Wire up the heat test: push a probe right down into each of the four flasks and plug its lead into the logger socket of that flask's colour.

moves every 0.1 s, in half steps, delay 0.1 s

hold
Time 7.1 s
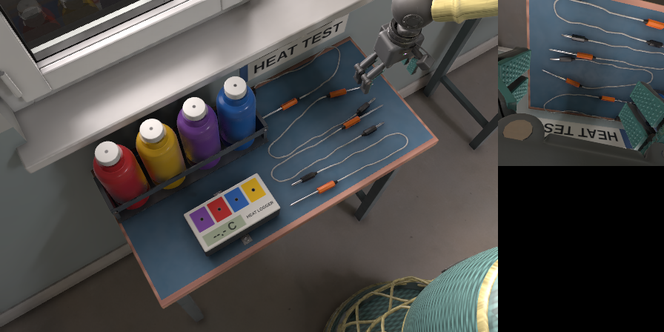C566 R583736408501600500409500459112e687630374

B498500505
B492500515
B489500521
B492500517
hold
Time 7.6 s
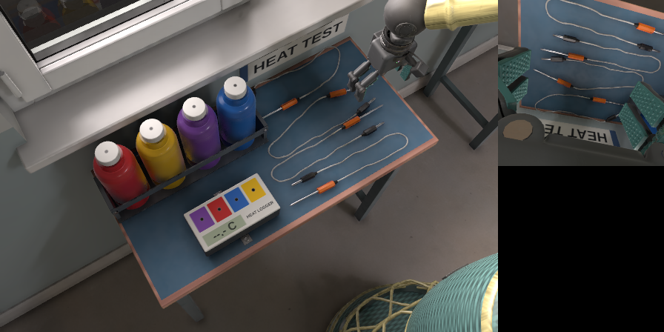C566 R577735402501600500411501454112e683630373

B499500502
B498500502
B497500504
B497500506
B497500508
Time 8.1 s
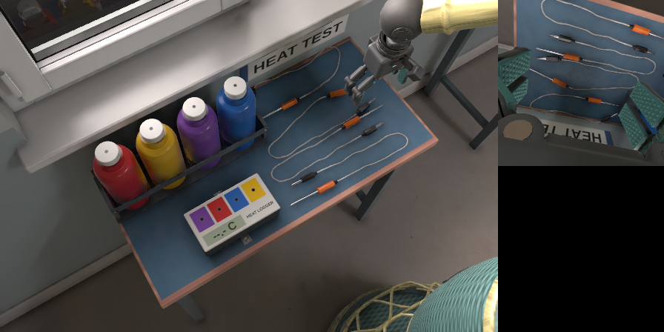C566 R575735400500600500412500453112e682630372

B496500509
B495500510
B494500511
B493500512
B493500513
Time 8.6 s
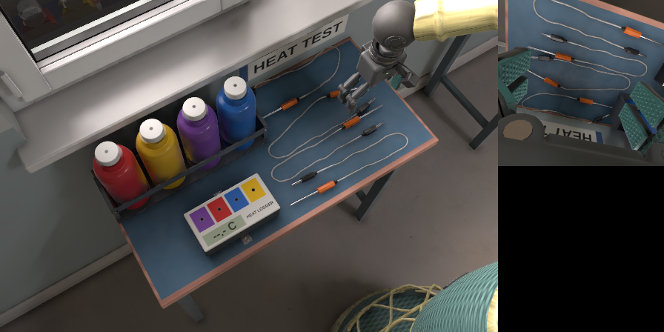C566 R571736395501600500414500450112e678630371

B493500515
B493500516
B492500516
B491500516
B491500517
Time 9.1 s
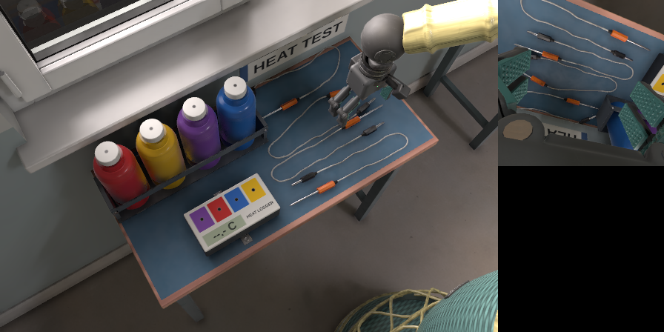C566 R565736387501600500417500445112e673630370

B492500517
B492500517
R500500500 B491500517
B491500518
B491500517
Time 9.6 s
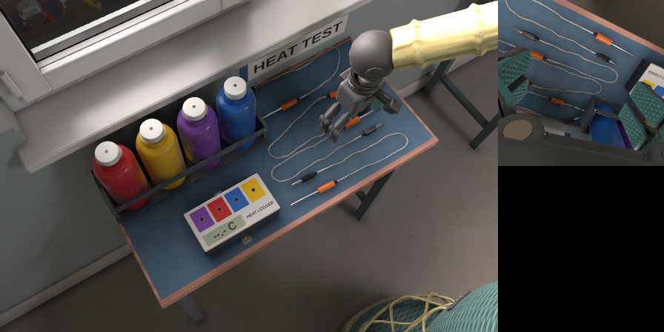C566 R559735378501600500421500439112e668630368

B491500517
B492500516
B492500516
B492500515
B493500514
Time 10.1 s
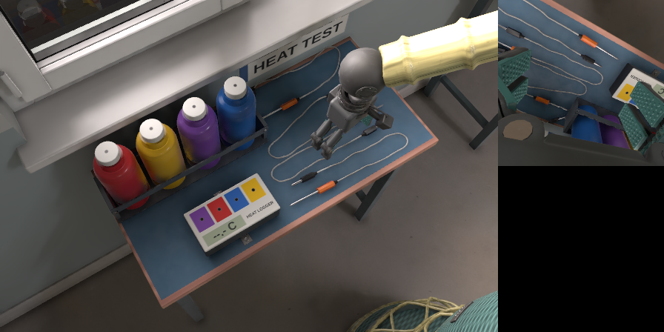C566 R553736369501600500424500434112e663630366

B493500513
B494500512
B495500511
B495500509
B495500508
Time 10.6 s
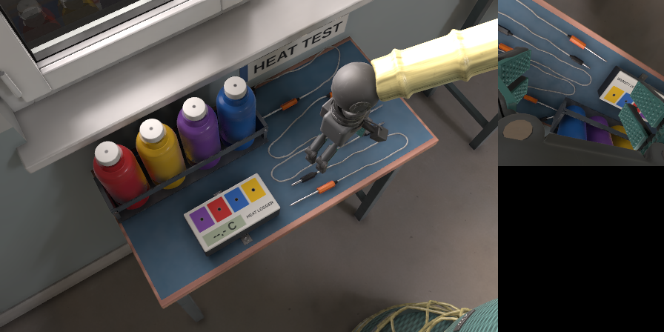C566 R550736362501600500427500431112e660630364

B496500507
B497500506
B498500504
B499500502
hold
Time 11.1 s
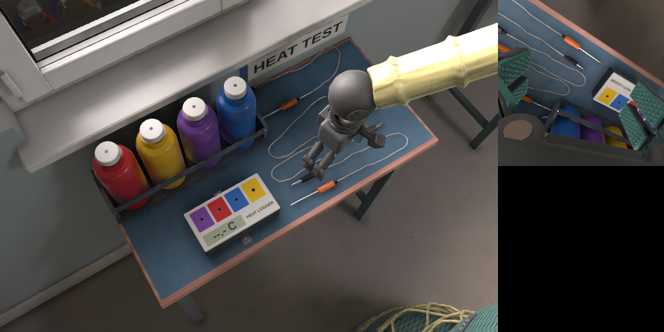C566 R549736359501600500429500430112e659630363

hold
hold
hold
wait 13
R513506518500514500500
R529514542500530500500
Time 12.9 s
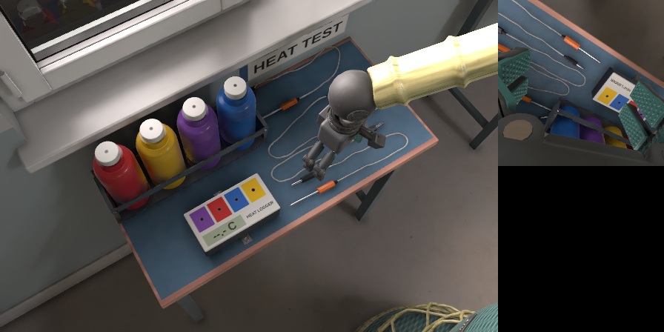C566 R550736361501600500426500433112e659629363

R546520565500546500500e532496499
R556526581500558500500e535494500
R562530589500564500500e534494497
R564532589500566500500e526494495
R565534592501568498500e521494494
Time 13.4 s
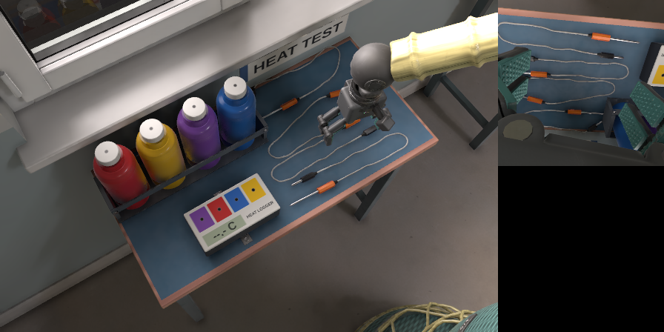C566 R565744382500600499402500481112e668628363

R565536592502566499500e514496496
R563538591502566499500e507498498
R563538591502566499500
R558538586502562501500
R553534576502556501500e496504505
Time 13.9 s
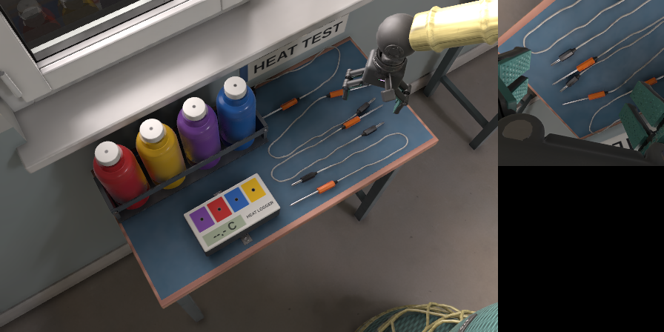C566 R582754408500600499410500543112e670628363

R541526558501542498500e494506507
R527516537501526498500e493504504
R511508518502514499500
hold
hold
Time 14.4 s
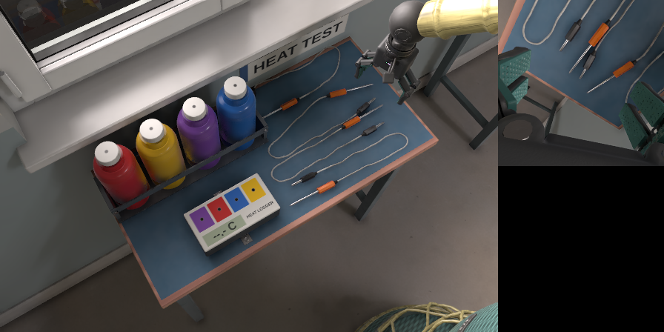C566 R589758417500600500422500563112e669629364

hold
R482506513500512500479
R461514528500528500460
R444528542500542500460e423522515
R440540547500552500460e411530518
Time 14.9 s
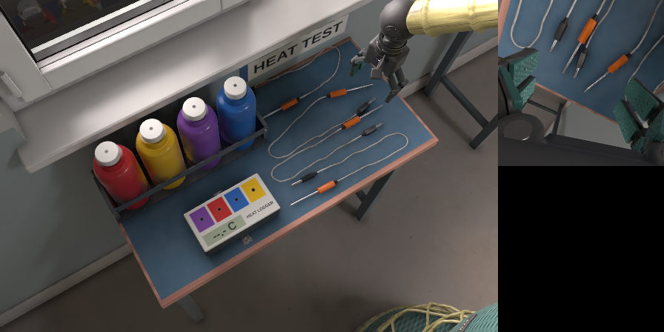C566 R581762423500600500436500577075e658632366

R448546543500554500475e410532516
R457548533502550501490e422530511
R470540523502538501500
R486528513502524501500
R494514505501512502500
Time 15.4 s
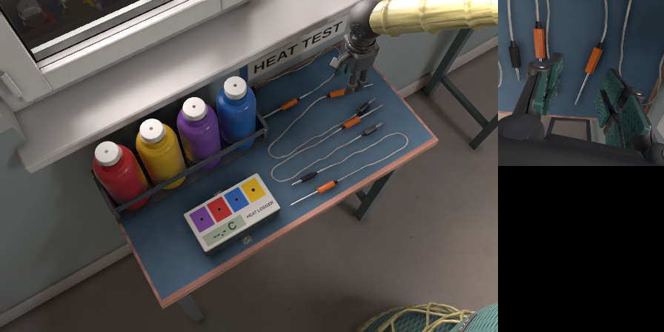C566 R571773431501600500471501596051e640639369

hold
hold
hold
hold
R493520504500500500480
R485542510
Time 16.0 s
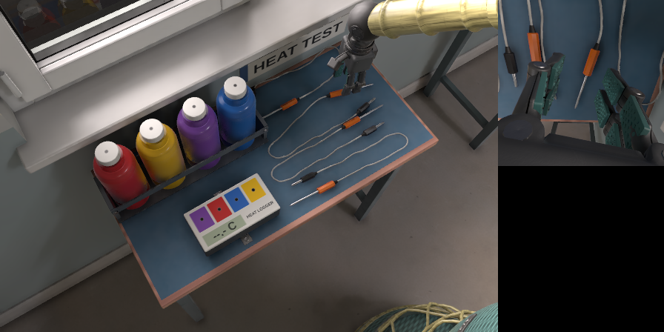C566 R570774431500600500473500596051e638640370

R481562515
R482568513
R488560507e474536524
R493542504e485526516
R498528501e490516512
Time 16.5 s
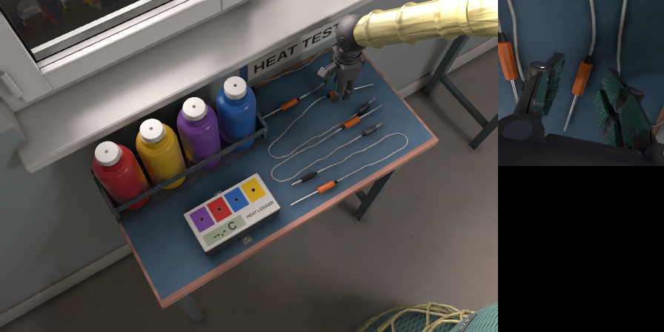C566 R566790434500600500473500596032e631650376

R500520500e493510508
R501512498e497506503
Re498504499
hold
R498498499501500498470
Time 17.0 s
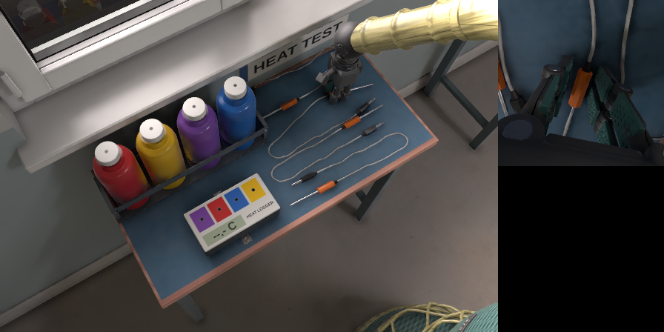C566 R566794434500600500473500596031e630652377

hold
R500500500500500500500
hold
hold
hold
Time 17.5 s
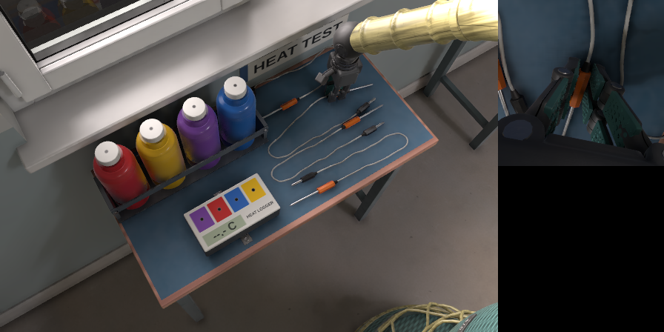C566 R566794434500600500473500596016e629652377

R496474493498500506500
R490446485495502511500e548472499
R478422467489502522500e578466504
R465412450485502531500e602468509
R458412438483502537500e614478516
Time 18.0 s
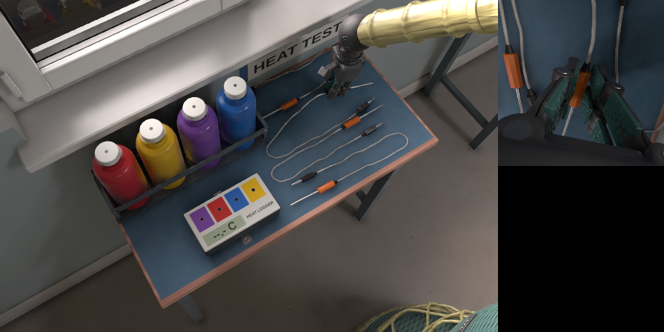C566 R563782429488599495474502597016e644645377

R454414430480504540500
R454422430479502542500
R452426430481500544500
R452430428481500544500
R452432428481500542500e597546545
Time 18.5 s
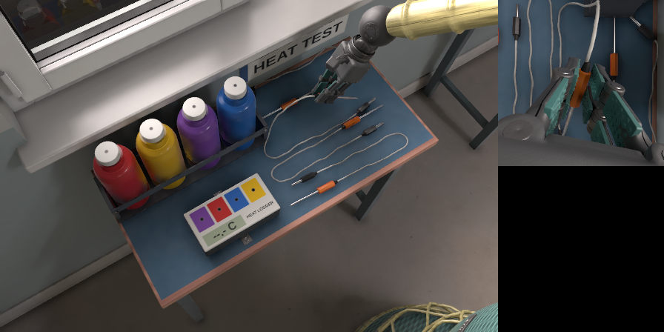C566 R550760410453586480474508596016e673646383

R451434425483500543500e591560552
R448434427483500545500e580570554
R445430426485500546500e565580556
R439428424487502546500
R433428422491506545500
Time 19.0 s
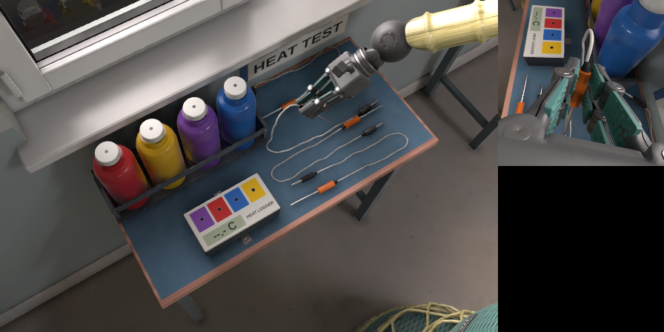C566 R536741390424557469470511595016e690663396

R431430424492508543500
R426432426495512540500
R421432429498516537500
R418434432499520533500
R413438435500522529500e417550526
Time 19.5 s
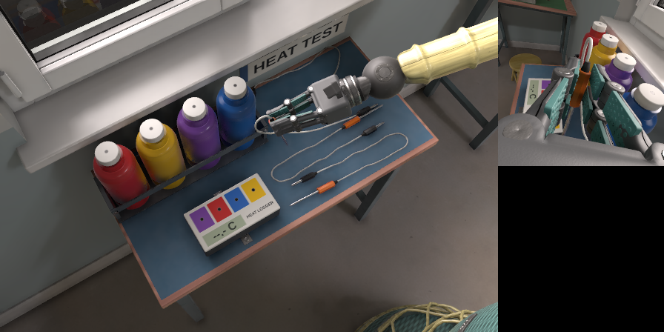C566 R515722369406525477478505597016e682681407

R408442438501526525500e396516507
R405442439502530521500
R403444440503534518500
R397448445502538513500
R394452450502542509500e347476447
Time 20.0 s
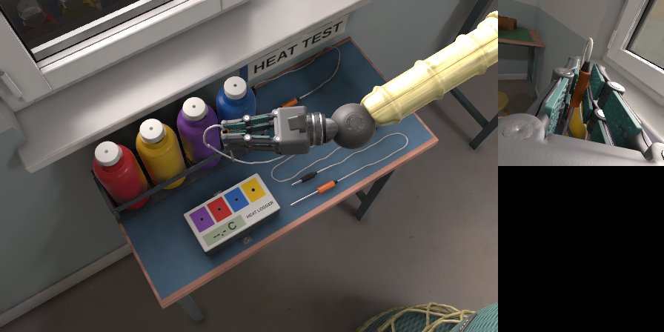C566 R490706353400507504504501600016e649675401

R393456454503546505500e339512451
R395466461503546503500e340522443
R397470468503544505500e343540440
R397476476501544504500e348536427
R396486486501546502500e357516404
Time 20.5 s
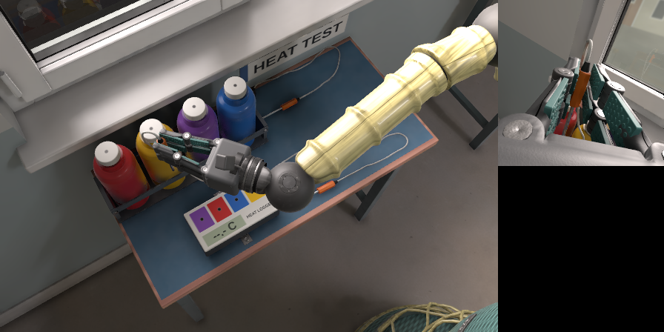C566 R461695343410502543543500590016e607680384

R396498499503544503500
R397512516503544503500
R407530540503540503500
R425544551503532503500
R453540547501520502500
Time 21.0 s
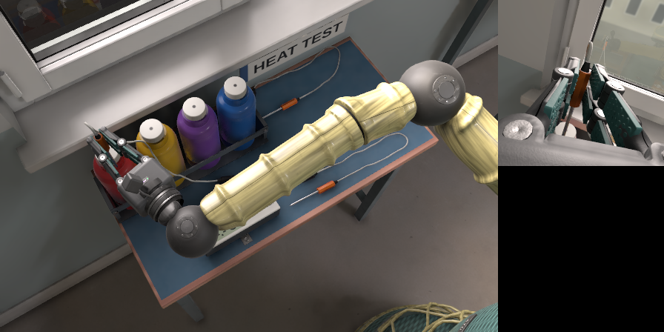C566 R434698348433499575575500567016e578688359

R472530538502512501500
R488518521
R496508505
hold
hold
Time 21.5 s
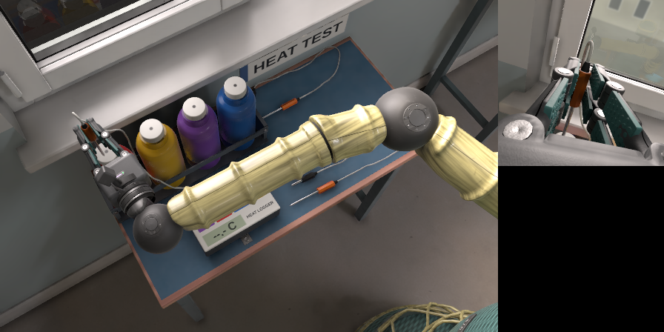C566 R429703355439498579580499561016e574692356

R500502508
R499502516
R501500517
R501502511
R499506504
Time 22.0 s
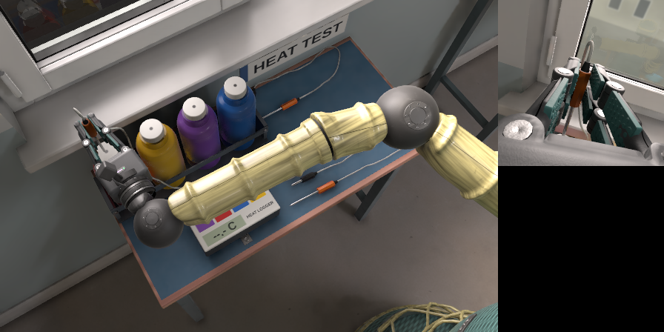C566 R429704358439498579579500561016e575693357

R499510502
R499514504
R498518508
R497522503
R501522498
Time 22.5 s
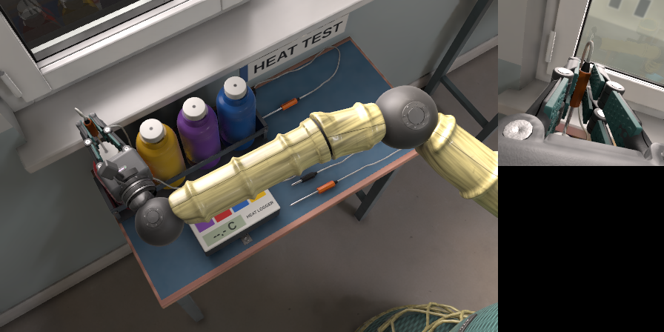C566 R428707359439498579579499561016e574695358

R501516498
hold
hold
hold
hold
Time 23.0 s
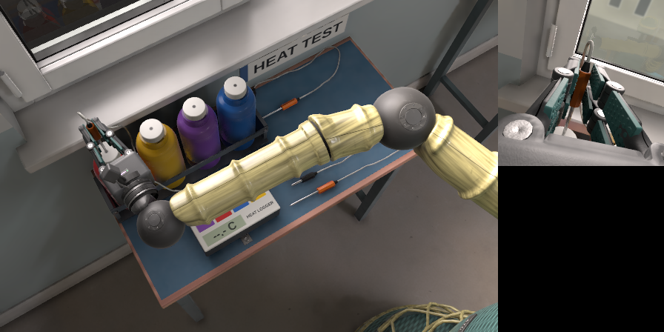C566 R428710359439498580580499561016e574696358

R500510500
R500524500
R498538499
R498546499
R501550498
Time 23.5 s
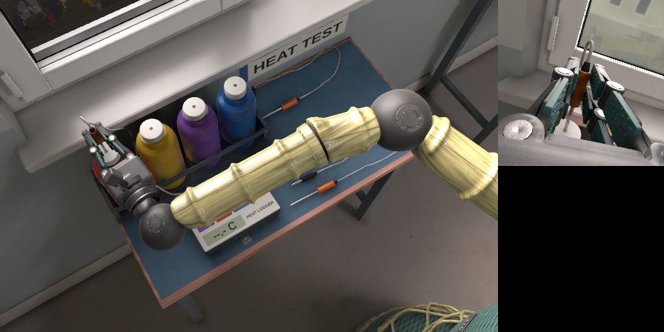C566 R428716359440497580580500560016e573699358

R498556499
R498562499
R496574499
R498566499
R501532498
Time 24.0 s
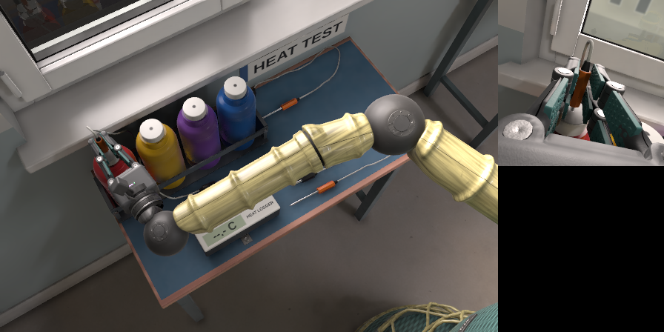C566 R428727359439496579580499561016e572704359

R501524498
R499526498
hold
hold
R499516498
R499508498497498497513
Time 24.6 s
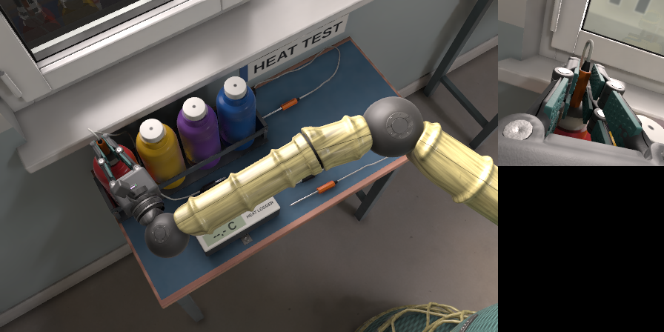C566 R428728359440496580580500560016e572705359

R499506498
hold
hold
R504496499498500499500
R517496486492498493500
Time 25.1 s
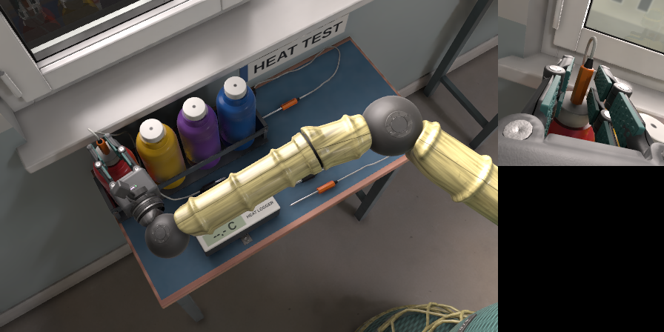C566 R428728358439498579579500561029e572705360

R531496472485494487505
R544502469480484482500
R547514480476476474508
R547526495477470470500
R544534500482466468503
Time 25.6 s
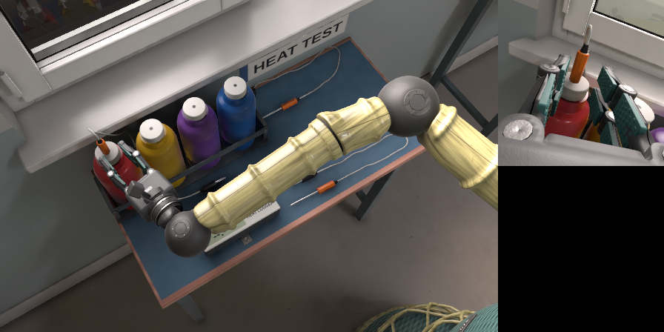C566 R438730353430521569570498572040e585699373

R542538506487464465500
R541540508490464464503
R540538507492464464500
R541538503494464463500
R541538502495466461500
